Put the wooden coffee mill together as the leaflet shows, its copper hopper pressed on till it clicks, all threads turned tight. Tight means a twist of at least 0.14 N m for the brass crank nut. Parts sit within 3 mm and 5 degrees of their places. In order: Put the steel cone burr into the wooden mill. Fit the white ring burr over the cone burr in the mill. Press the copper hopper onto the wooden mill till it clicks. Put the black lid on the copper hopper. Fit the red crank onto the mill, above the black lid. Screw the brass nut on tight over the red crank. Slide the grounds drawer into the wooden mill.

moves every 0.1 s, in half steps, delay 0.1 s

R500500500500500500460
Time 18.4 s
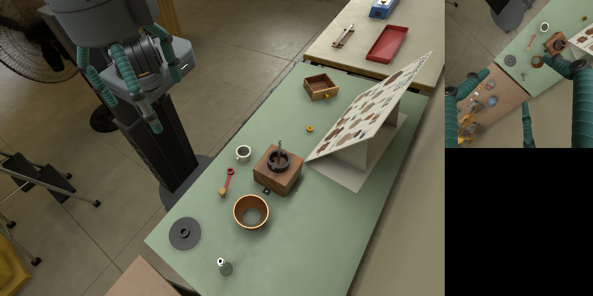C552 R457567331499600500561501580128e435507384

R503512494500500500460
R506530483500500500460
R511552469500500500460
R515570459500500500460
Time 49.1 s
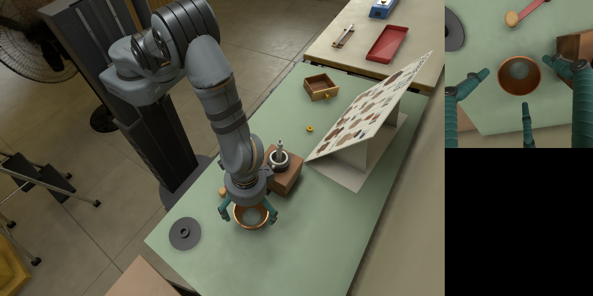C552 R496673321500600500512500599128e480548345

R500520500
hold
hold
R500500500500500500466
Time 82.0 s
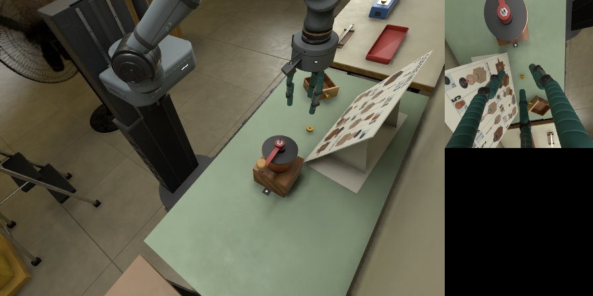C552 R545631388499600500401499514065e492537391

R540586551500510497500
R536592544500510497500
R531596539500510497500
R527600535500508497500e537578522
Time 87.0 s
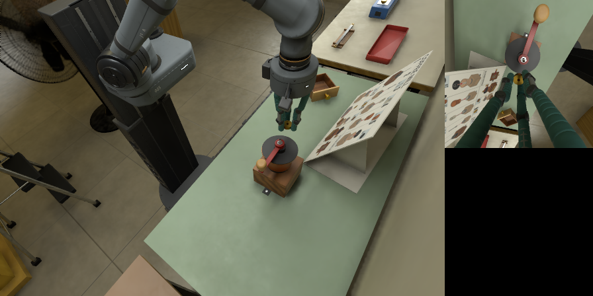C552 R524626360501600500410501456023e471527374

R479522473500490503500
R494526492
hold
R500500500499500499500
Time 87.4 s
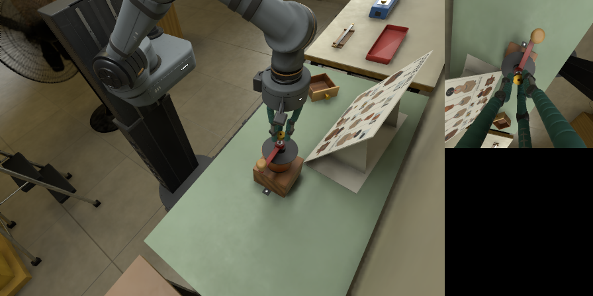C552 R521630357499600501412499452023e471529371

hold
hold
hold
R501504501499500499500
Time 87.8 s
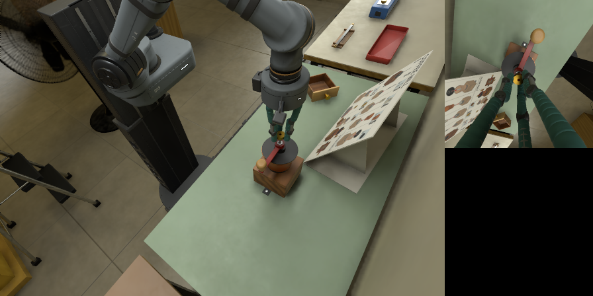C552 R521630357500600500412500452023e471528372

R501506501
R500506500
R500508500
R500510500
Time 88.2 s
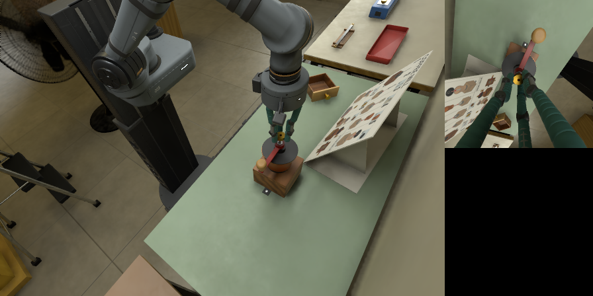C552 R521631357501600499412500452023e471529372

R501510501499500499500
R501510501
R500508500
R500510500
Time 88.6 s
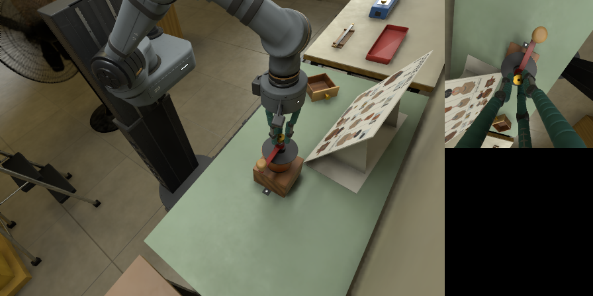C552 R521633357501600499412500452023e471529372

R500510500
hold
R500500500
hold
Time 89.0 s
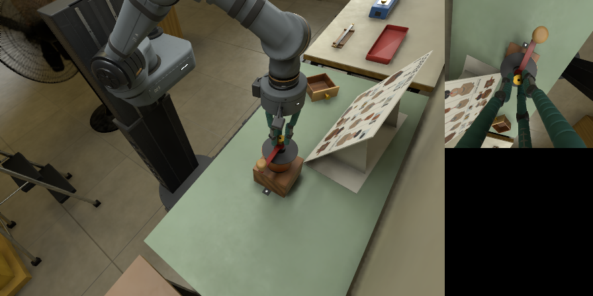C552 R521634357501600499412500452023e472530372

hold
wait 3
R501500501501544499500
R501500501501588499500
R501500501501604499500
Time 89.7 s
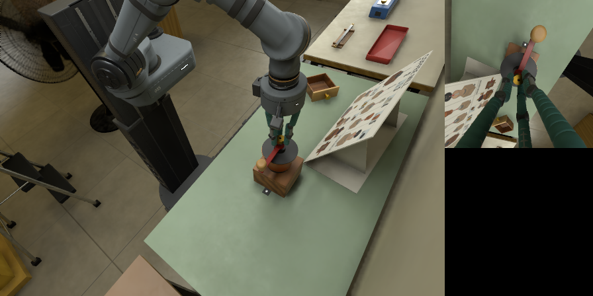C552 R521634357501600499404501472023e472530372

R500500500503604500500
R500500500503604500500
R500500500501604499500
R500500500501606499500
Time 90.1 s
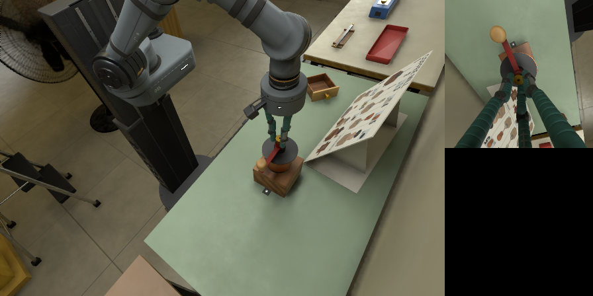C552 R521634357501600499412501548023e472529372

R500500500504606499500e497504494
R500500500503604500500
R500500500501604499500
R500500500501606499500
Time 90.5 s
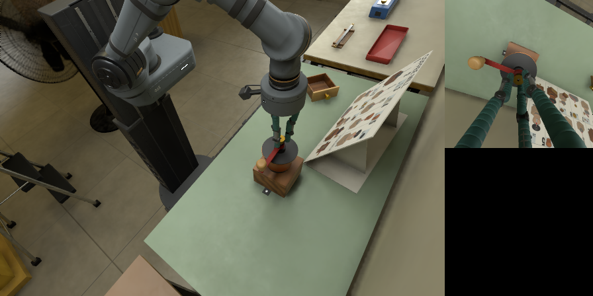C552 R521634357501600499471501596023e472529372

R500498500503606500500
R500498500503604500500e497504497
R500498500501604499500
R499498501501606499500
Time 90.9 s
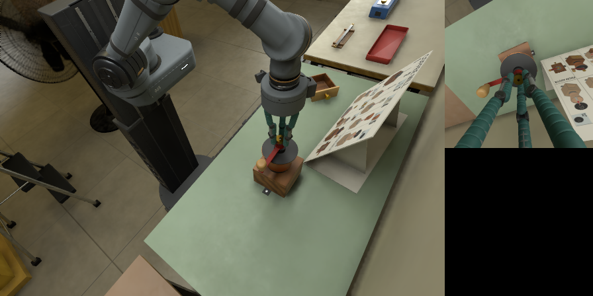C552 R521634357501600499547500588023e472530372

R499498501501606499500
R499498501501604499500
R500498503503604500500
R500498503503606500500
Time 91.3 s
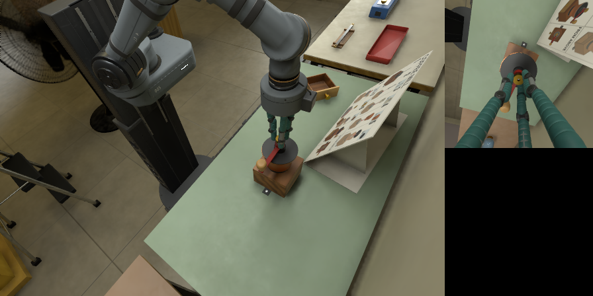C552 R521634357501600499596499529023e472529372

R500498503503606500500e499502499
R500498503501606499500
R500498503501604499500
R500498503503604500500
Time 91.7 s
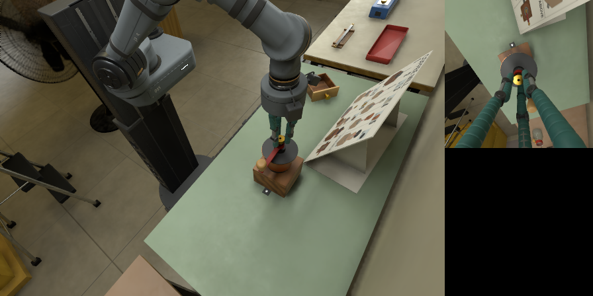C552 R521634357501600499588498453023e472529372

R501498501504606499500
R501498501501606499500e496504499
R501498501501606499500
R501498501501604499500
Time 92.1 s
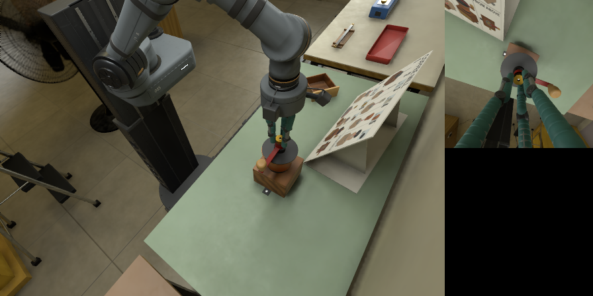C552 R521634357501600499529499404023e472530371

R501498501500590500510
R501498501500516500500
R501500501500436500500
R500500500500396500500
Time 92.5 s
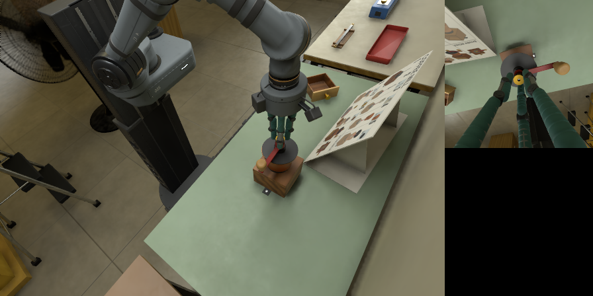C552 R521634357501600499495499400033e472529372

R499500499499388501500
R499500499499388501500
R500500500500388500500
R500500500500388500500
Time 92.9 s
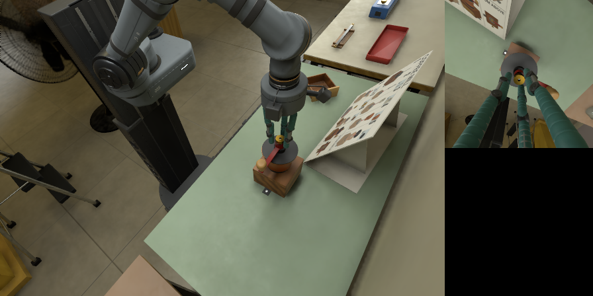C552 R521634357501600499570499429033e472529372

R500500500497388500500e496504501
R500500500497388500500
R499500501500388500500
R500500500500388500500
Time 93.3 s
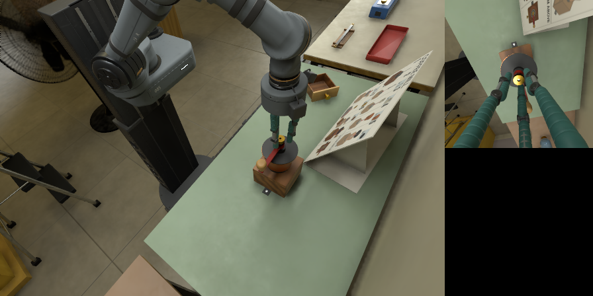C552 R521634357501600499600499505033e472530372

R500500500500388500500
R500500500499388501500
R500500500499388501500
R500500500499390501500
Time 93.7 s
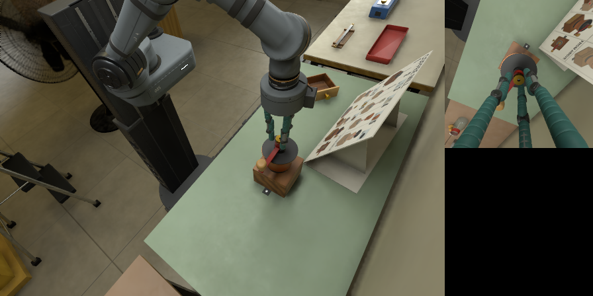C552 R521634357501600499563500577033e472529372

R500500500500390500500
R500500500500388500500
R500500500499388499500e496506499
R500500500497388500500
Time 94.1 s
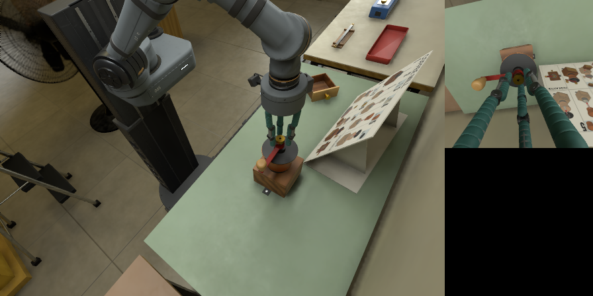C552 R521634357501600500486501599033e472529372

R499500499499388501500
R500500500499388501500
R501500501500404500483
R500500500500480500500
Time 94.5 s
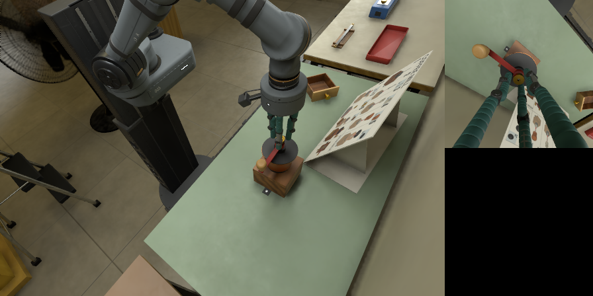C552 R521634357501600499418501557033e472529372

R499500499500564500500
R500500500500606500500
R501500501501612499500
R501500501503612500500e497504497
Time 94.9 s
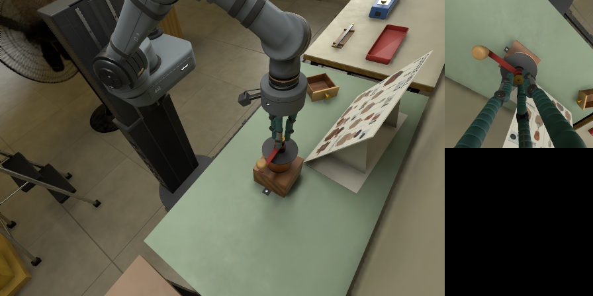C552 R521634357501600499450502587024e472529372

R501500501503612500500
R501500501501612499500
R501500501501612499504
R501500501501612499500
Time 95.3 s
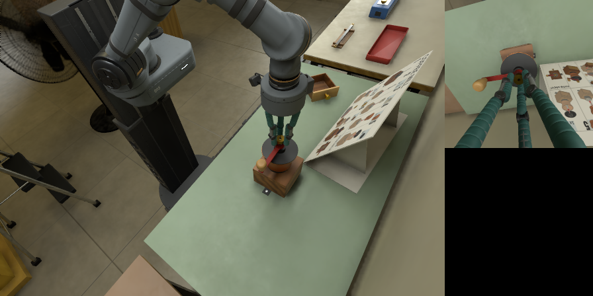C552 R521634357501600499531501595023e472530372

R501500501501612499500
R501500501501612499500e496504499
R501500501501612499500
R501500501503612497500
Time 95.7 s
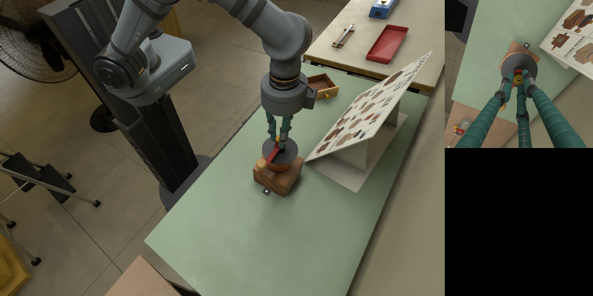C552 R521634357500600499591500541023e472530372

R501500501501612499500
R501500501501612499500
R501500501501612499500
R501500501501612499500
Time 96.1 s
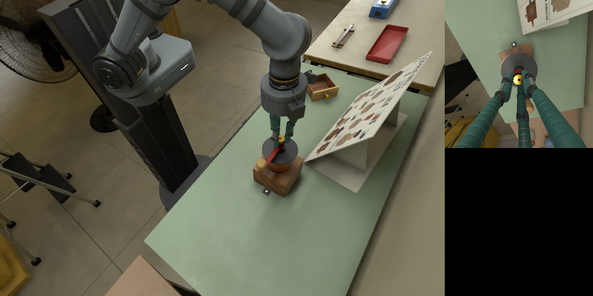C552 R521634357501600499592499460023e472529372

R501500501501612499500e496504499
R501500501501612499500
R500498500501612499500
R500498500501612499500
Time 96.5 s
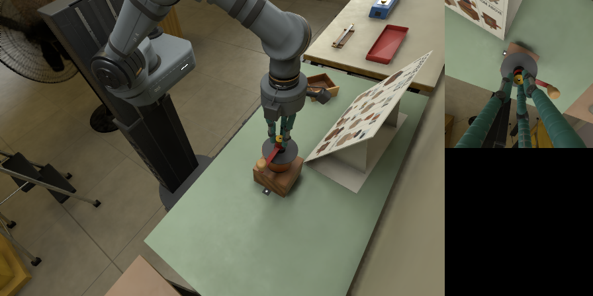C552 R521634357501600499532499405023e472530372

R500498500501604499500
R500498500501564499500
R500498500501524499500
hold
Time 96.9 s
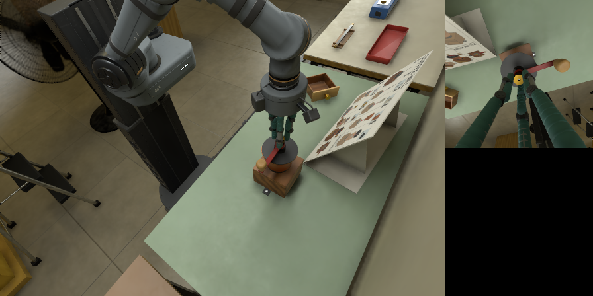C552 R521634357501600499473499404023e472529372

hold
hold
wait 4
R500498500500484500511
R500500500500464500500
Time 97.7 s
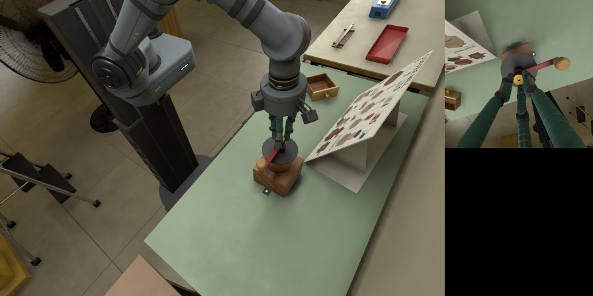C552 R521634357501600499473500404023e472529372

R500500500500434500500
R500502500499408501500
R500500500499394501500
R499500501500392500500
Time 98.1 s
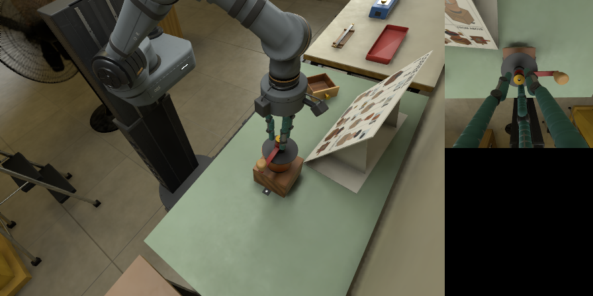C552 R521634357501600499528499404034e472529372

R499500501499394499500
R499500499499394499500e496504499
R500500500499392501500
R500500500499392501500
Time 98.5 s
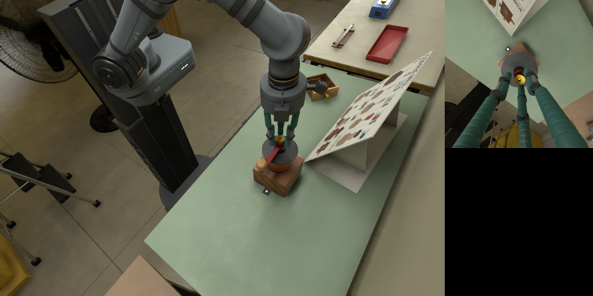C552 R521634357501600499588498453034e472530372

R501500501500392500500
R500500500500392500500
R499500499499394499500
R499500499497394500500
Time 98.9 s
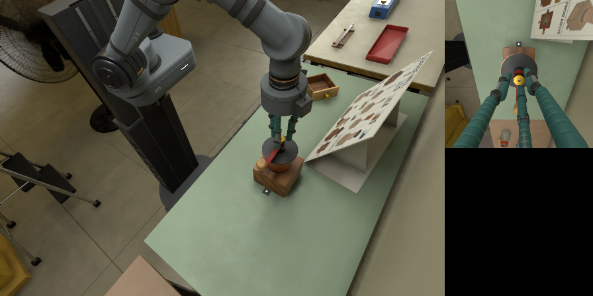C552 R521634357501600499595499531034e472529372

R500500500499392501500
R501500501499392501500
R501500499500392500500e499508496
R500500500500394500500
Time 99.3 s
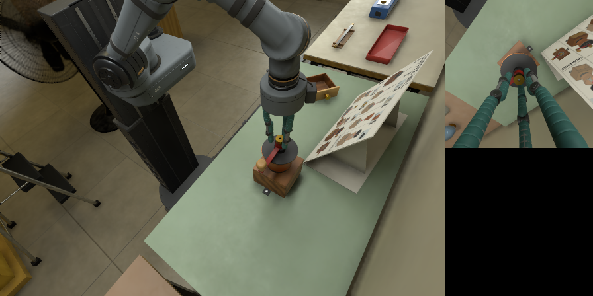C552 R521634357501600499543500590034e472529372

R499500499499394501500
R501500501499392501500
R501500501499392501500
R500500500500392500500
